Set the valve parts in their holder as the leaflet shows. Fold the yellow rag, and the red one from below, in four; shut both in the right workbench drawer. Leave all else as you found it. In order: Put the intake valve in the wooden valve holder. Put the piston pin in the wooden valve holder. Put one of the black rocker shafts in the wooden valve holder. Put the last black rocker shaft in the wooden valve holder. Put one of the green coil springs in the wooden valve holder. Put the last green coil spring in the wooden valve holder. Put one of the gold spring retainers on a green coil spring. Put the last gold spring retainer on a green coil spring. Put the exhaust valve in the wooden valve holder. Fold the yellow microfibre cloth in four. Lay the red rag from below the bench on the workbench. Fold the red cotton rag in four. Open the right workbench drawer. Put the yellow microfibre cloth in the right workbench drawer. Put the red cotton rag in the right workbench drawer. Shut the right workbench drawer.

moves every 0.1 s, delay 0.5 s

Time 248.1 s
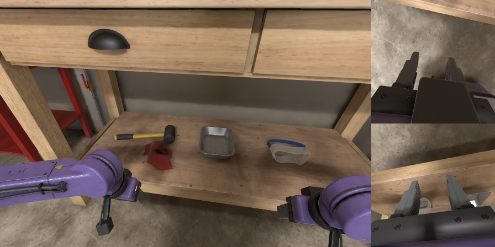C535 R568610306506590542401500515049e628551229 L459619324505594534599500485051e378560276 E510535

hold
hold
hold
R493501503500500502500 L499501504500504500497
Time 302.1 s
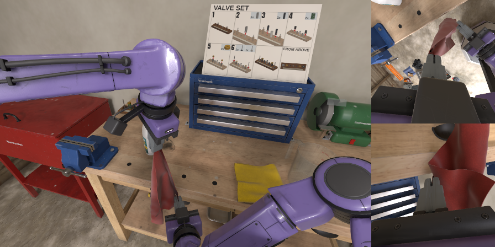C535 R493633330481534592402500479002e568563292 L481573329485596522555526421001e414522280 E510535

R509489496495495491500 L497504501502506502500
R512486494494494488500 L496505502502508503500
R514484493494492486500 L496505502503509504500
R515483493493492485500 L496506502503510504500
R515483493493492485500 L496506502503510504500
R515483493493492485500 L496506502503510504500
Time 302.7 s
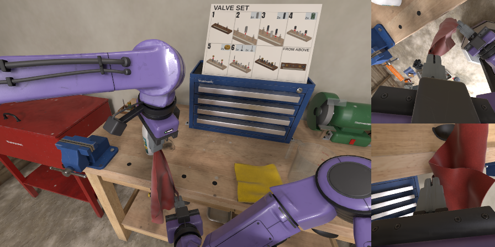C535 R494632330480537591403503477002e570559290 L481573329485596522553527420001e413522280 E510535

R515483493493492484500 L496505503503510505500
R515482493493492484500 L496505503503510505500
R515482493493492485500 L496505503503511505500
R515482493493492485500 L496506503503511504500e491509505
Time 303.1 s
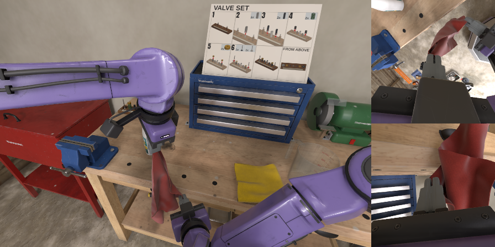C535 R498627328479546586406516469002e575547285 L479575330483595527543532416001e411524281 E510535

R516481494493492485500 L495506502503511504500
R516480495493492484500 L495506503503510504500
R516479496493492484500 L495505503503510504500
R517477497493492485500 L496505504503510504500
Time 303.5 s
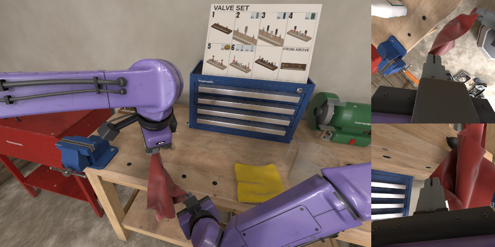C535 R503622326480555581413528460002e579539280 L478577330482593531533536413001e410524281 E510535

R517476498493492485500 L496505504503511505500
R518475498493492485500 L496505504503510505500
R518475498493492484500e512491479 L495505504503510504500
R518474498493492484500e512494482 L495505504503510504500
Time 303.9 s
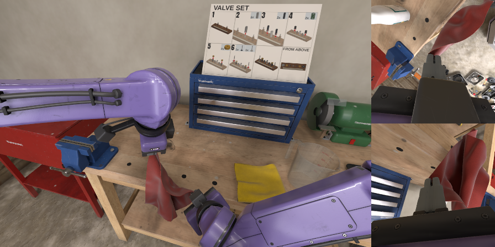C535 R509615323484565574424540448002e585529269 L476579331482591537519540411001e407528283 E510535

R518475498493492484500e512496485 L495505505504511504500
R518475499493492484500e510496487 L496505505504511504500
R518475499493492484500e508497489 L496505505503510504500
R519474499493492484500 L496505504503510504500
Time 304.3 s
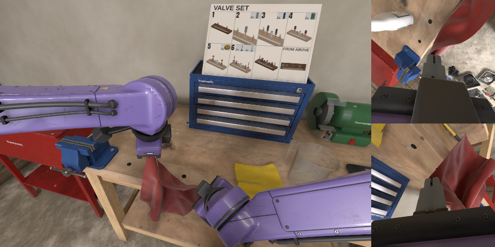C535 R514608323489573567437547439002e589524261 L475581333482589542506544410001e405530284 E510535

R519474498493492484500 L495505504503510505500
R519475498493492485500 L495504504503510505500
R517477498494493486500 L496504504503509504500
R515480499495494488500 L497504504503508503500
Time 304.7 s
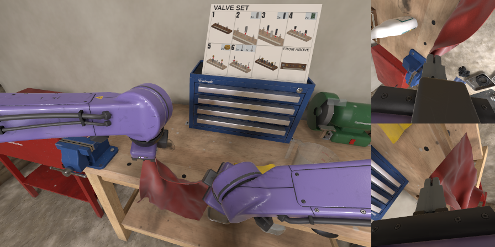C535 R520599322497579561452552430002e593523256 L473582334484586548494548412001e401533284 E510535

R511484500496496490500 L498503503502507502500
R508488500497497493500 L498502502501505502500
R505493500
R503497499499499498500
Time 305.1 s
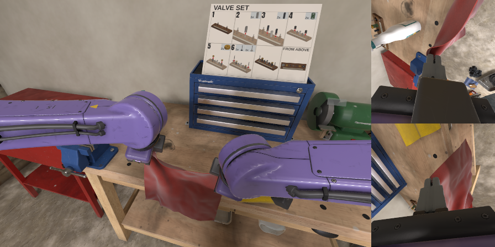C535 R526592322505583555466553423002e594522253 L472584336485584552483549415001e399535285 E510535

hold
hold
R500500500
hold
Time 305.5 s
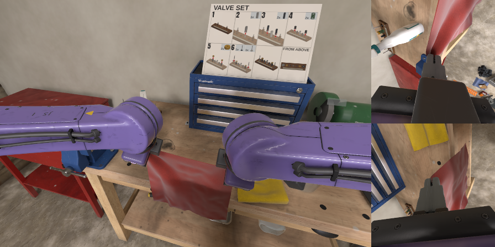C535 R530586321512585551477553418002e594521251 L471585337487582555474551418001e397537285 E510535

hold
hold
hold
hold
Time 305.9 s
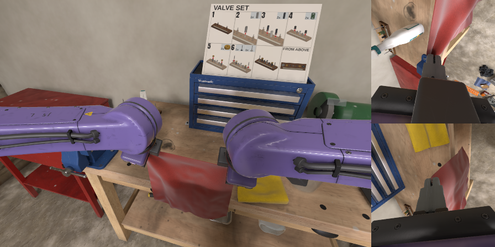C535 R531585321513585551478552418002e594521251 L471585337487582555473551418001e397537285 E510535

hold
hold
hold
hold
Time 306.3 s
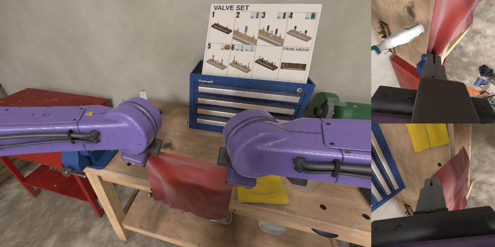C535 R530585321513585551478552418002e594521251 L471585337487582555473551418001e397537285 E510535

hold
hold
hold
hold
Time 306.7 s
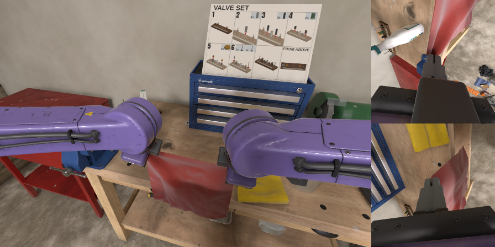C535 R530585321513585551478552418002e594521251 L471585337487582555473551418001e397537285 E510535

hold
hold
hold
hold
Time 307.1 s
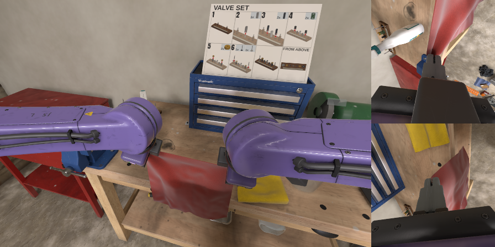C535 R530585321513585551478552418002e594521251 L471585337487582555473551418001e397537285 E510535

hold
R501501505 L501501504501500501500
R503502510e501505508 L502503510501499502500e506502508
R505503519e500507512 L504506517500499503500
R506504525499500500500e500509515 L505508523500498504500
R507506529e498509516 L505509527500498505500
R507506529e497509516 L505509528500498506500
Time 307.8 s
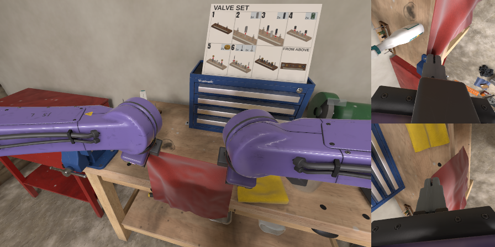C535 R530585321513585551478552418002e594521251 L471585337487582555473551418001e397537285 E510535

R507506529e497509516 L505508527500498506500
R507505530500500500500e497510516 L506508527500498506500
R507505530499500500500e496510516 L506508527500498505500
R507506530e496511516 L506509527500499505500
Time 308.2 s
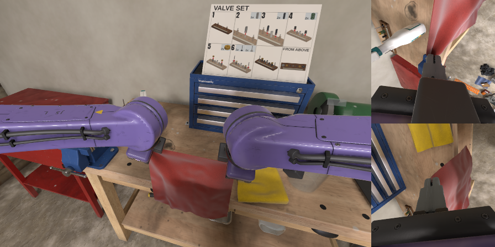C535 R532586327513586550478552417002e594523256 L472587342483582555473550418001e402538289 E510535

R507507529e496511516 L506509527500499505500
R507508529499500500500e496511516 L506510527500499505500
R507509528e496512516 L507509527500498504500
R508510528499500500500 L507510526
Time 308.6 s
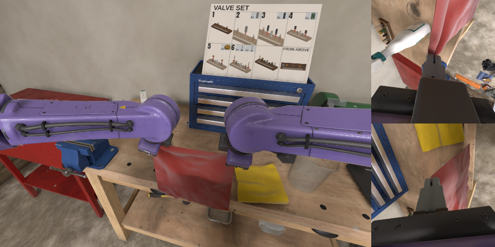C535 R534588336513586549478551417002e593526260 L474589350477581554472548417001e407538293 E510535

R508511528499500500500 L507511526499499502500
R508511527498500501500 L506511526499499502500
R507512527 L506511526499499502500
R507513527498500501500 L507511526499499502500
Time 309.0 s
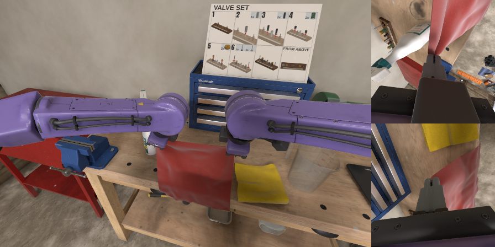C535 R536590346513587548478550416002e592529265 L476592359471580553471546416001e415539298 E510535

R508513527 L508511526499499502500
R507513527498500500500 L507512526498499502500e520515512
R508514526498500500500e494518516 L507512525
R507515526e493520516 L507513525498499501500
